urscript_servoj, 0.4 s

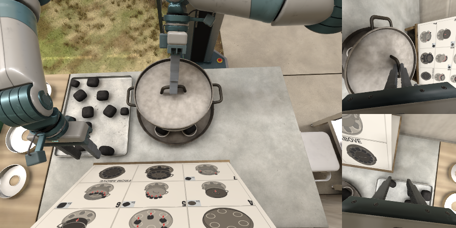R joints 92 52 -99 70 89 -69 18, 760 -492 898, 26 0 -97, 0 -100 0, 55. L joints 91 -8 -93 103 -129 97 19, 571 -206 969, 64 -8 -76, 77 2 64, 11. Torso joints 666. Camera 824 -205 1426, -34 -2 -94, 2 100 -3
servoj([1.6123, 0.9122, -1.7302, 1.2207, 1.5547, -1.2063, 0.3191]) # right
rq_move(146) # right
servoj([1.5833, -0.1473, -1.6144, 1.7911, -2.2578, 1.6878, 0.3339]) # left
rq_move(234) # left
set_torso([0.666])

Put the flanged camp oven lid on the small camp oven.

servoj([1.6110, 0.9114, -1.7303, 1.2191, 1.5549, -1.2053, 0.3182]) # right
servoj([1.5822, -0.1472, -1.6136, 1.7889, -2.2566, 1.6876, 0.3308]) # left
rq_move(202) # left
